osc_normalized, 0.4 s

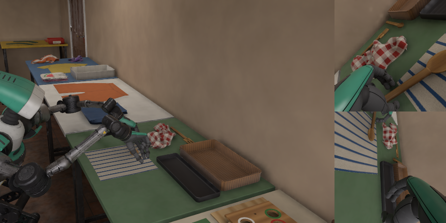R 741 -186 125, 47 -18 -87, 36 93 0, 28, tips 15 25 124, 24 69 125, 6 69 125, -10 40 66, -22 39 60. L 661 235 15, -1 0 -100, -98 -22 1, 32, tips 15 -23 124, 24 -70 125, 7 -71 125, -10 -40 66, -21 -39 60. Base. Camera 765 -1426 768, 5 94 -33, 100 -4 3

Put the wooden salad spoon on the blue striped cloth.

[0.000, 0.000, 0.000, 0.000, 0.000, 0.000, 0.41, 0.000, 0.000, 0.000, 0.000, 0.000, 0.000, 0.000, 0.000, 0.000, 0.000, 0.000, 0.000, 0.000, 0.000, 0.000, 0.000, 0.000, 0.000, 0.000, 0.000, 0.000, 0.61, 0.000, -0.047, 0.000, 0.001, 0.048, 0.001, 0.000, 0.055, 0.000, 0.000, 0.000, 0.000, 0.000, 0.000, 0.000, 0.000, 0.000, 0.000]
